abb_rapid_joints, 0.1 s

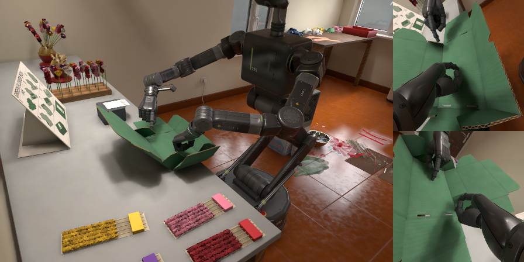R joints 55 39 -52 79 82 -47 -32, 596 -159 802, 15 18 -97, 60 77 24, 0, tips 33 78 95, 29 110 121, 5 41 64, -10 38 59, -22 38 54. L joints 65 26 -62 71 78 -67 -37, 562 93 777, -4 10 -99, -32 94 11, 0, tips 33 -78 95, 29 -111 121, 6 -40 64, -9 -38 59, -21 -37 55. Torso joints 244. Base. Camera 1107 875 1439, -52 -69 -50, -82 57 6
T_ROB_R: MoveAbsJ [54.5,38.9,-51.8,79.4,82.3,-47.4,-32.0], vmax, fine, tool0;
T_ROB_R: g_MoveTo 0.0;
T_ROB_R: Set_thumb [32.9,78.0,94.9];
T_ROB_R: Set_index [29.3,110.4,121.1];
T_ROB_R: Set_middle [5.2,40.6,64.1];
T_ROB_R: Set_ring [-9.9,38.0,59.1];
T_ROB_R: Set_little [-22.1,38.0,54.2];
T_ROB_L: MoveAbsJ [64.8,25.6,-62.5,70.7,78.4,-67.4,-36.5], vmax, fine, tool0;
T_ROB_L: g_MoveTo 0.0;
T_ROB_L: Set_thumb [32.7,-77.5,94.8];
T_ROB_L: Set_index [28.9,-110.7,120.8];
T_ROB_L: Set_middle [5.5,-40.0,63.7];
T_ROB_L: Set_ring [-9.4,-37.8,59.1];
T_ROB_L: Set_little [-21.4,-37.4,54.7];
Set_torso [244.5];
Set_base [0.0,0.0,0.0];

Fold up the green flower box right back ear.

T_ROB_R: MoveAbsJ [50.8,45.5,-47.4,83.1,89.2,-46.7,-37.0], vmax, fine, tool0;
T_ROB_R: Set_thumb [32.8,78.4,95.2];
T_ROB_R: Set_index [29.2,110.5,121.1];
T_ROB_R: Set_middle [5.2,40.6,64.0];
T_ROB_R: Set_ring [-9.9,37.6,58.8];
T_ROB_R: Set_little [-22.0,38.0,54.2];
T_ROB_L: MoveAbsJ [65.2,24.7,-64.0,69.7,76.7,-68.4,-35.5], vmax, fine, tool0;
T_ROB_L: Set_thumb [32.7,-78.3,94.6];
T_ROB_L: Set_index [27.1,-104.3,123.1];
T_ROB_L: Set_middle [5.5,-40.0,63.6];
T_ROB_L: Set_ring [-9.4,-37.8,59.0];
T_ROB_L: Set_little [-21.2,-37.8,54.7];
Set_base [-0.1,0.1,0.0];
